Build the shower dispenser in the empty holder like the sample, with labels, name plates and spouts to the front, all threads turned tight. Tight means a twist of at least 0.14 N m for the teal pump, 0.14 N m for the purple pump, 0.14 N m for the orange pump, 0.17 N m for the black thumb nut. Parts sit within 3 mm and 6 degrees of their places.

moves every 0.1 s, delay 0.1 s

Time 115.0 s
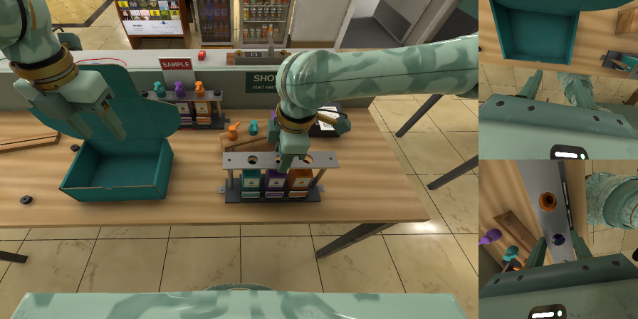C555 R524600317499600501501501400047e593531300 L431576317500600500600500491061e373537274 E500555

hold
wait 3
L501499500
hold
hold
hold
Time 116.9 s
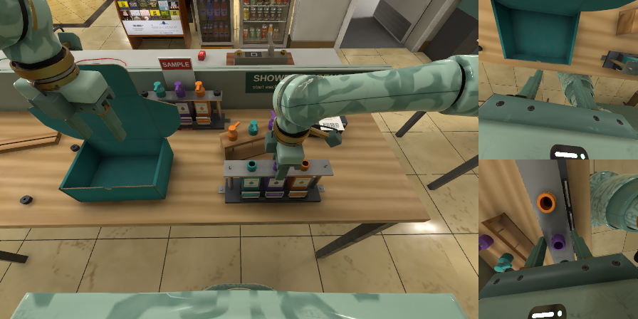C555 R524609318499600501501501400048e593537301 L431576317500600500600500491061e374537275 E500555

R500501500499500500516
hold
hold
hold
R500499499
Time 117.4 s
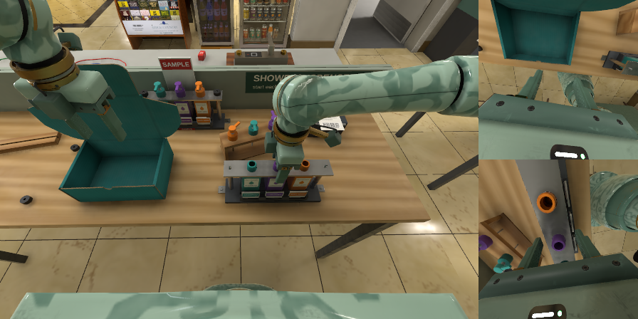C555 R524610318499600500501500400064e593537301 L431576317500600500600500491061e374537275 E500555

hold
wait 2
R501489500
R500478499500498500500
R494472496501492500500
R486471491500484500500
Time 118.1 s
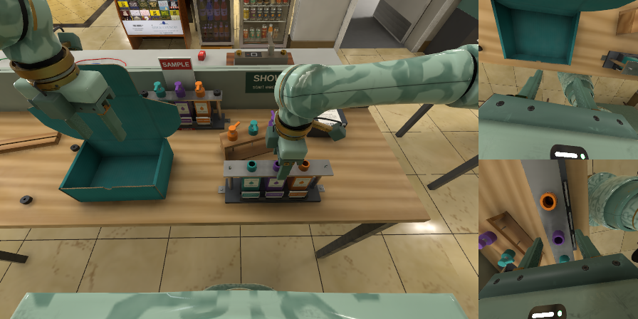C555 R523602317499600501506501400064e592533301 L431576317500600500600500491061e374537275 E500555

R476470486500473499500
R468468483500464499500
R464466480500459499500
R463465479500456500500
R462465479500455500500
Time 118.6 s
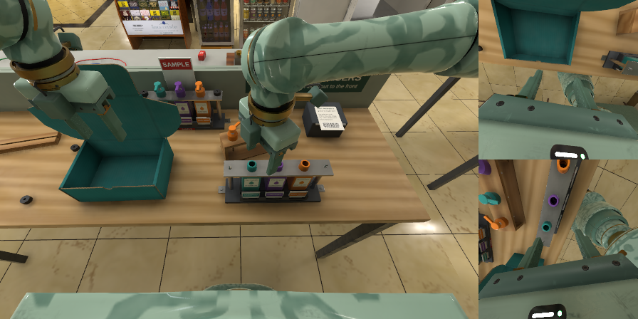C555 R506585308500600500566501425064e579524305 L431576317500600500600500491061e374537275 E500555

R463465480500457500500
R467469481500462499500
R473474484500468500500
R480481489500476500500
R487488492500484500500
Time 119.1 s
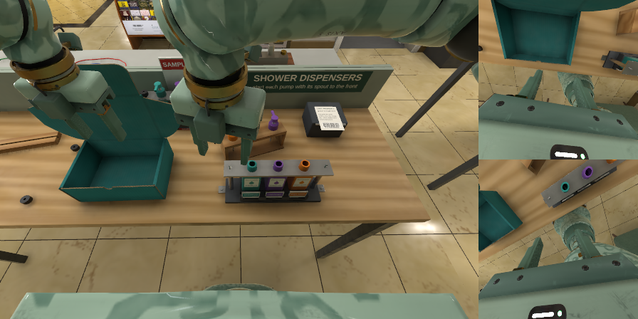C555 R490570300500600500598500481064e562518306 L431576317500600500600500491061e374536275 E500555

R493494496500492500500
hold
R500499500
hold
hold
B500503500
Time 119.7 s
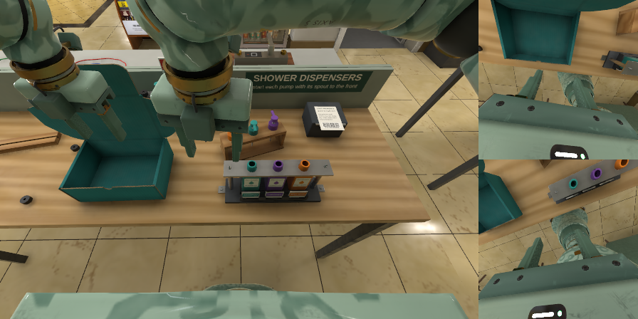C555 R488568299500600500599500488064e560517306 L431576317500600500600500491061e374536275 E500555

B501507500
B501513500
B501518500
B502523500
B502528500
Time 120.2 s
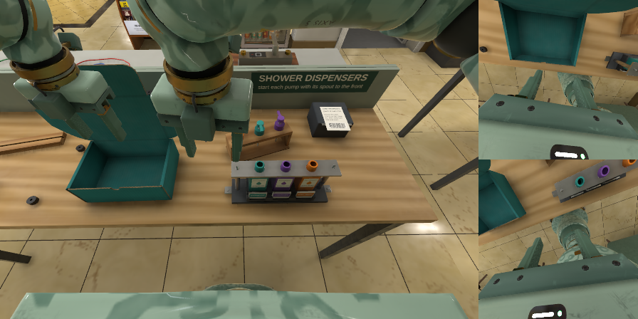C555 R488568299500600500599500488064e560518306 L431576317500600500600500491061e374537275 E500555

B503533500
B503537500
B503541501
B503545501
B504548500
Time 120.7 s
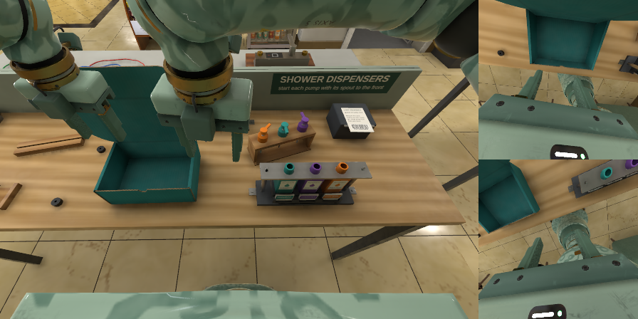C555 R488568299500600500599500488064e560517306 L431576317500600500600500491061e373536275 E500555

B504551500
B504554500
B504556501
B505558501
B505559500
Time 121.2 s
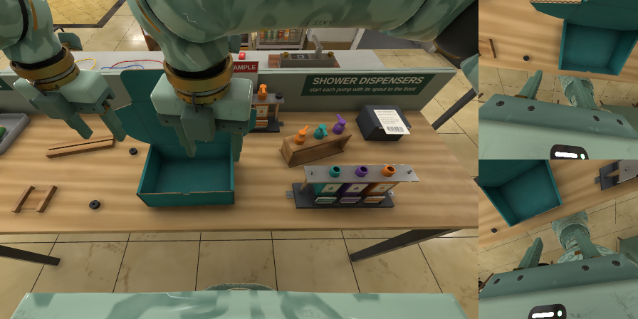C555 R488568299500600500599500488064e560518306 L431576317500600500600500491061e374537275 E500555

B505560500
B505560501
B505560501
B504559500
B504558500
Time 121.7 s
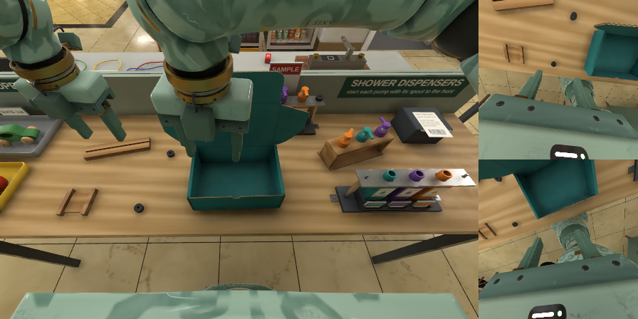C555 R488568299500600500599500488064e560517306 L431576317500600500600500491061e374536275 E500555

B504556500
B505554501
B504552501
B504549500
B504545500
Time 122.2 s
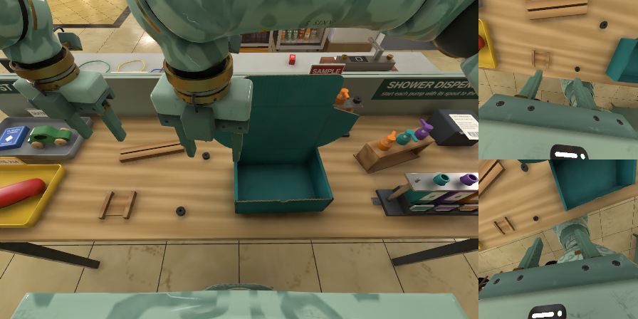C555 R488568299500600500599500488064e560517306 L431576317500600500600500491061e374536275 E500555

B503541500
B503537500
B503533500
B502529501
B501524501
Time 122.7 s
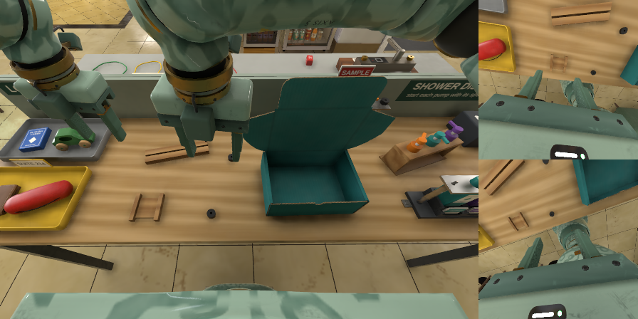C555 R488568299500600500599500488064e560517306 L431576317500600500600500491061e374536275 E500555

B501519500
L501499499 B501514500
B501508500
hold
hold
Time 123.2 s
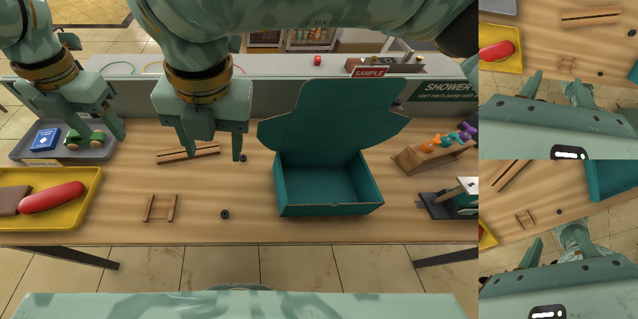C555 R488568299500600500599500488064e560517306 L431576317500600500600500491061e374537275 E500555

hold
hold
hold
hold
hold
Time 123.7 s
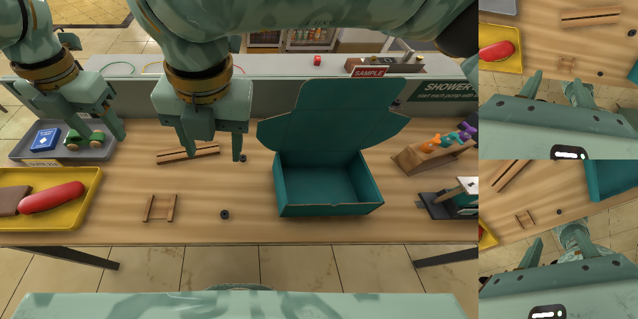C555 R488568299500600500599500488064e560517306 L431576317500600500600500491061e374537275 E500555

L509505503499493500488
L518512508497486500500
L529519513494478500500
L538524517493471499500
L545528519493466498500
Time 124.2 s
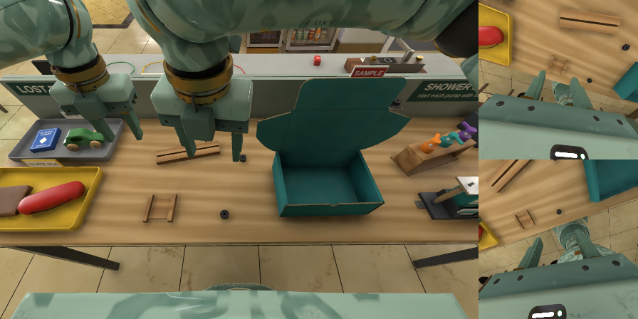C555 R488568299500600500599500488064e560517306 L443583322501600492597500522049e382538285 E500555

L549531520493463497500
L551532522493462495500
L551532523494462494500
L551531523495462493500
L552531524496462492500
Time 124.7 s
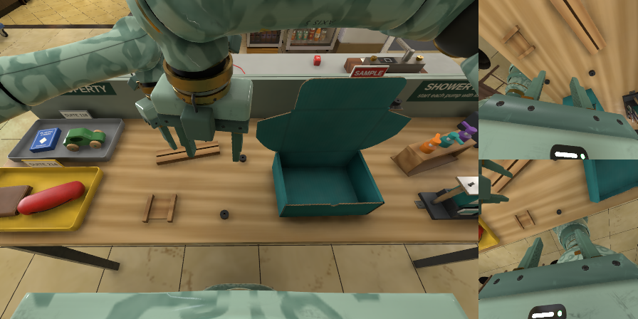C555 R488568299500600500599500488064e560517306 L469600334518597485561501580049e401547298 E500555

L551531524497463492500
L548531523498465492500
L539530520499471493500
L529528515500478494500
L518526509501486496500
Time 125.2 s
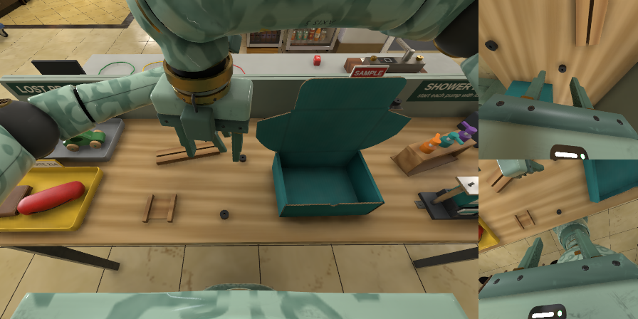C555 R488568299500600500599500488064e560517306 L492617345535593496508501600049e415559302 E500555

L509522505501492498500
L503513502
hold
hold
hold
hold
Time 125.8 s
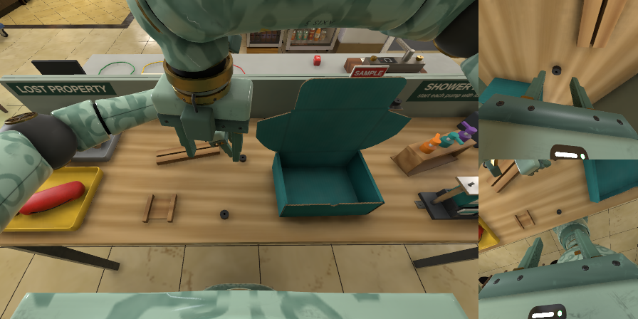C555 R488568299500600500599500488064e560517306 L494623346537593499501500600049e418563301 E500555

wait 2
L507508499
L513518498
L515524497
L513523499
L509520499
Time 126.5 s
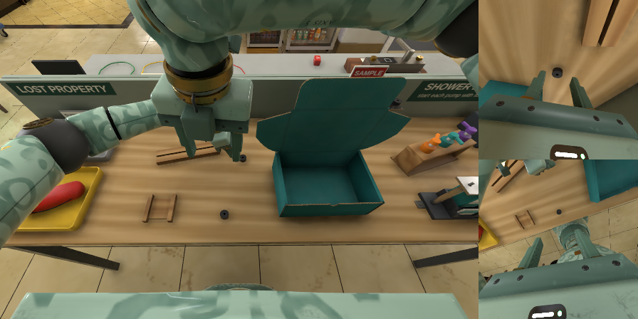C555 R488568299500600500599500488064e560517306 L499631346537593499502501600049e424568301 E500555

L506514499
L503507499
hold
L500500500
L500500500501500500460
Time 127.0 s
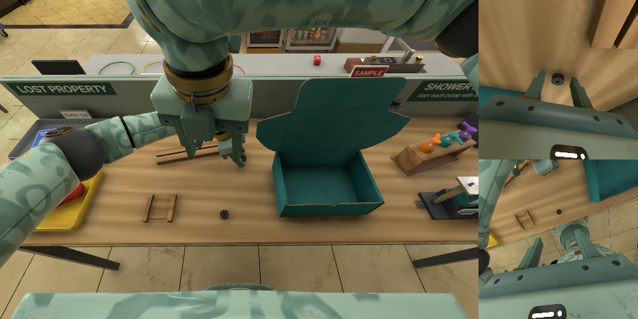C555 R488568299500600500599500488064e560517306 L501636346537593499502500600049e427570300 E500555

L500500499501500500460
L500499499500500500460
L500499499500500500490
L500499500500500500490
L500500500500500500490
hold
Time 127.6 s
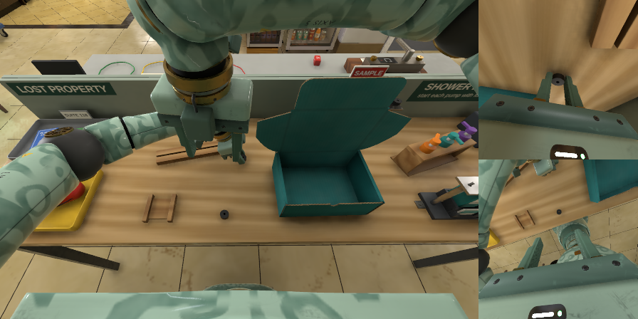C555 R488568299500600500599500488064e560517306 L501636346537593500502500600024e426570300 E500555

hold
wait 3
L498487499
L494473497
L483464491500499503500
L470461485499498505500
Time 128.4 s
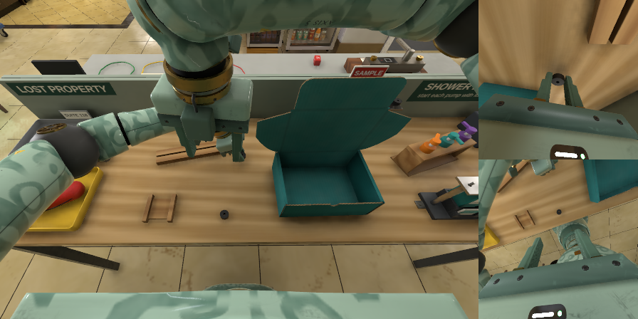C555 R488568299500600500599500488064e560518306 L499629345537593500501499600024e420565301 E500555

L462458480499497506500e459467498
R500501499500500500484 L458456478499497507500
R500510499 L456455477499497507500
R499522499 L454456477499497507500
R498535500 L450461477498497508500
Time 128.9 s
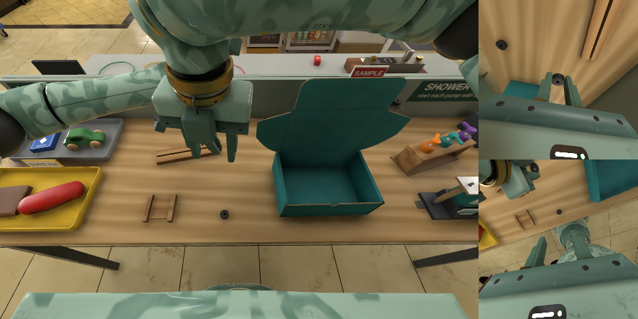C555 R488571299500600500599500488048e560521307 L478606334526596503495499600024e398547297 E500555

R498545500 L446468476498496509500
R499551499 L442477476498496510500
R498554499 L439485475498496510500
R498555499e499546499 L439493476498495510500
R498554499e499546496 L442498478498495510500
